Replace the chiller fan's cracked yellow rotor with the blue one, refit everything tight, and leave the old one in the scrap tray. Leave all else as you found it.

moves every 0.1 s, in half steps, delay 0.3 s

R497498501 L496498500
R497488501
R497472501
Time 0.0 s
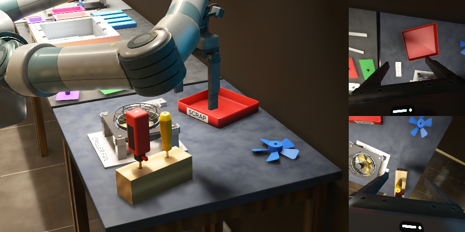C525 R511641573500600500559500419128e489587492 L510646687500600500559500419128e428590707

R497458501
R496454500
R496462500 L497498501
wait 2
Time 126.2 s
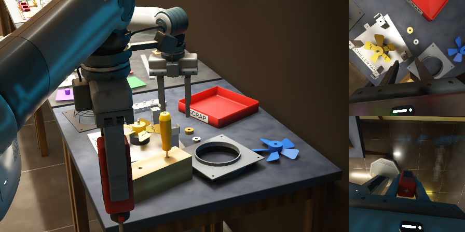C525 R479610422500600500523500403042e438566351 L495668610501600500600499495057e428611663

L428546534
L464556518
L488556504
L497550501500500500500
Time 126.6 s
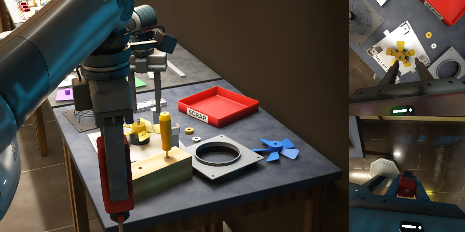C525 R478610423500600500523500403042e439566351 L475670620501600500600499492057e405612668

L498538499
L497526501
L498514499
hold
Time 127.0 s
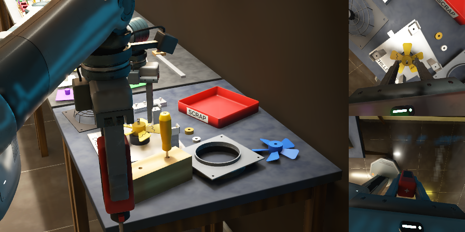C525 R479610422500600500523500403042e439566351 L470679622500600500600500491057e399613668

hold
hold
L498498499500500500460
L497498501500500500460
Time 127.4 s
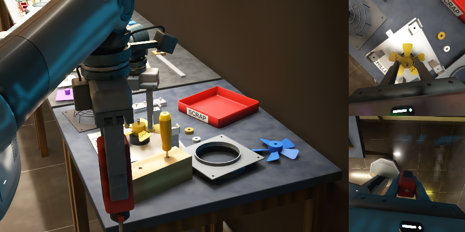C525 R479610423500600500523500403042e439566351 L470683622500600500600500492057e399613668

L497498501500500500460
L498498499500500500490
L498498499500500500490
L498498499500500500490
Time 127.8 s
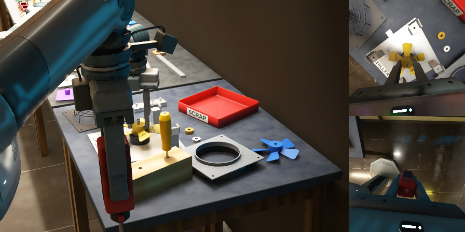C525 R479610423500600500523500403042e439566351 L470683622500600500600500491038e399613668

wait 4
L498476499
L498450499
L498418499
L502402504
L528412524
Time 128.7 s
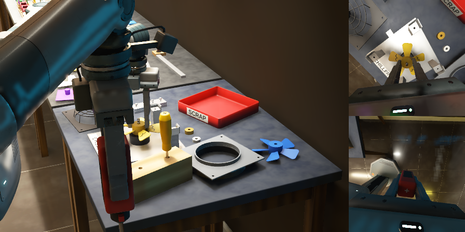C525 R479610423500600500523500403042e439566351 L470681622500600500600500492038e399613668

L557438549
L583470571
Re500498500 L595492583e554496495
L598508585
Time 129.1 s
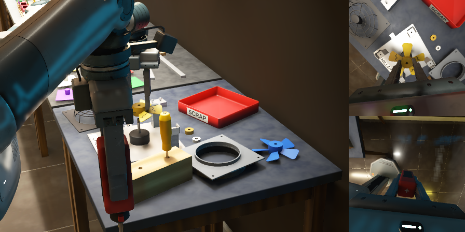C525 R478610422501600500523500403042e439566351 L472667624500600500600500492038e400611668

L598514585
L598518585
L600522586
L600526586
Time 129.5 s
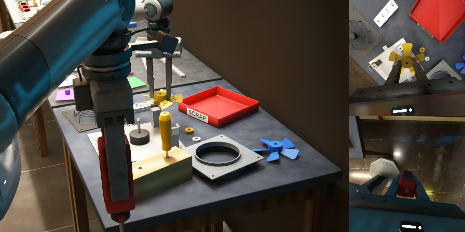C525 R479610423500600500523500403042e439565351 L488665637499600499600501492038e409611667

L598528585
L598530585e584504476
L596530584e588504471
L592530579e591502466
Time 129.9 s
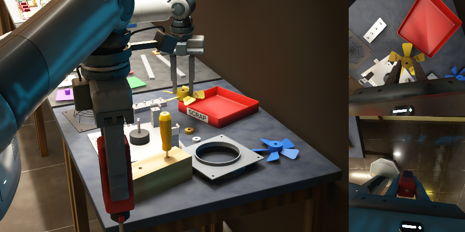C525 R479610423501600500523500403042e438565351 L505669652499600499600501492038e421612665

L583530571
L566530556
L547526542
L525518524
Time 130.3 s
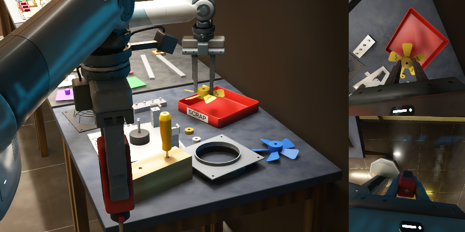C525 R479610423500600500523500403042e438565351 L521674666499600499600501492038e435613660

hold
L502500504
hold
hold
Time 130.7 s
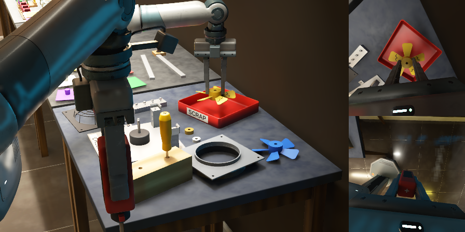C525 R479610423500600500523500403042e438565351 L529679672499600500600500492038e446614655

hold
L498522499
L498544499
L498558499
L498552499
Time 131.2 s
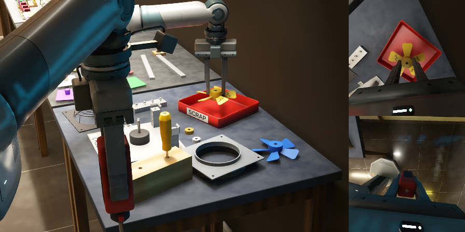C525 R479610423500600500523500403042e438565351 L530679673500600500600500491038e446614655

L498538499
L497526498
hold
hold
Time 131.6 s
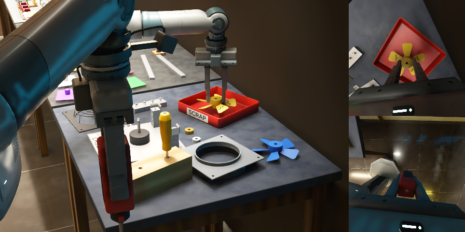C525 R479610423500600500523500403042e438565351 L530687673500600500600500491038e447617655

hold
L498498499500500500518
hold
hold
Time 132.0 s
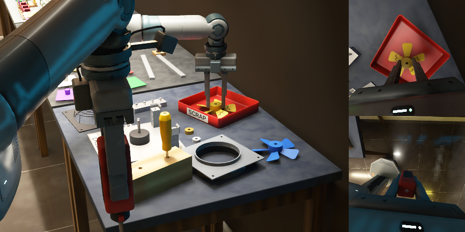C525 R479610423500600500523500403042e438565351 L530691673500600500600500491038e446619655

hold
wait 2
L498470499
L501444494
L516432465
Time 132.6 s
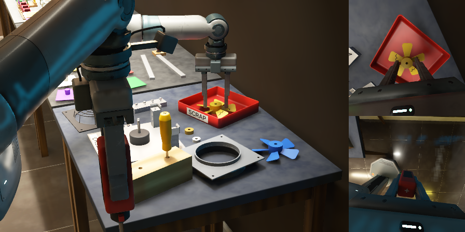C525 R479610423500600500523500403042e438565351 L530691673500600500600500491056e447619655

L534442429e529478483
L552462398e550484472
L560480385e557488464
L562494381
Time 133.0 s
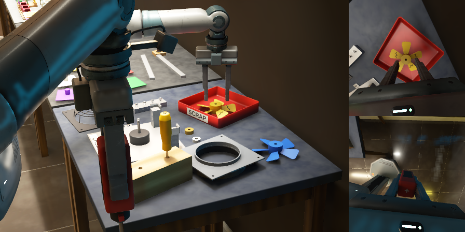C525 R479610423500600500523500403042e438565351 L531683670500600500600500492056e447617655

L561500380
L561506380
L562508378
L562510378
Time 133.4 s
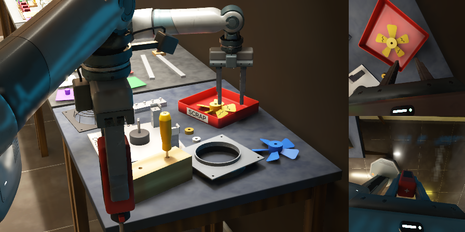C525 R479610422500600500523500403042e438566351 L542680651500600500600500491056e455614650

L562510378
L561512380e568508429
L560514382e569502425
L555514390
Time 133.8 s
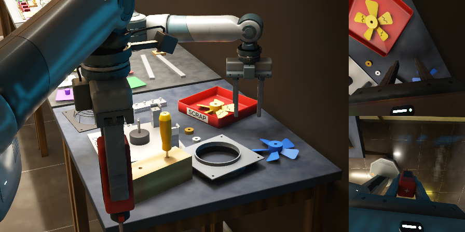C525 R479610422500600500523500403042e438566351 L552682631499600500600501491056e466616641

L549512403
L539508423
L527506444
L515504467
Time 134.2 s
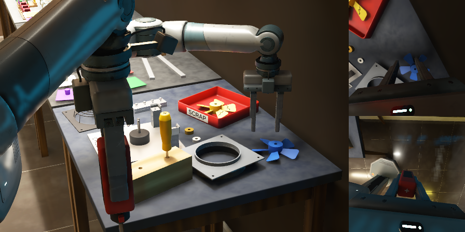C525 R479610422500600500523500403042e438566351 L563684611499600500600501491056e478617629

hold
hold
hold
Re505492499 L497514501e502502497
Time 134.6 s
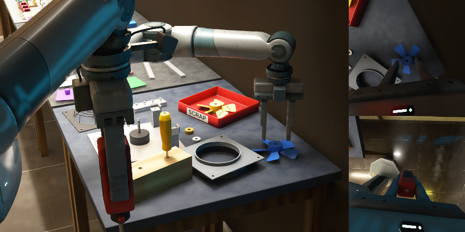C525 R479610422500600500523500403042e438566351 L568686602499600500600501491056e484618621

L496528500
L496534500
L497530501
L497516501
hold
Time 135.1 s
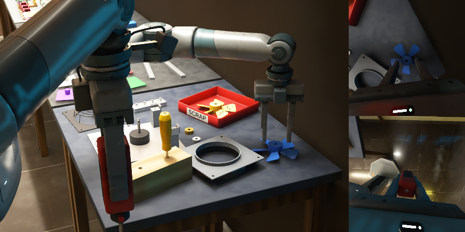C525 R479610422500600500523500403042e438565351 L568687602500600500600500491056e484618621

hold
hold
L499498502500500500460
L499498502500500500460
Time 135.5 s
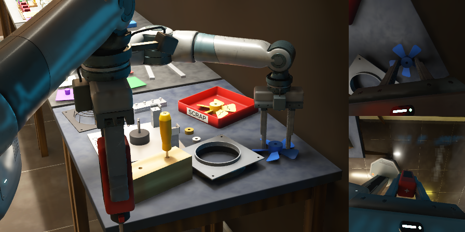C525 R479610422500600500523500403042e438565351 L567692602500600500600500491056e484620621

L497498501500500500460
hold
L497498501
hold
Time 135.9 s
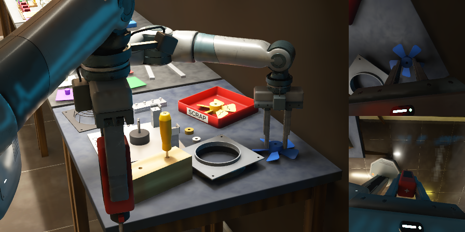C525 R479610422500600500523500403042e438565351 L567692602500600500600500492039e484620620

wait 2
L498482499
L498464499
L498440499
L490428501
L460420508
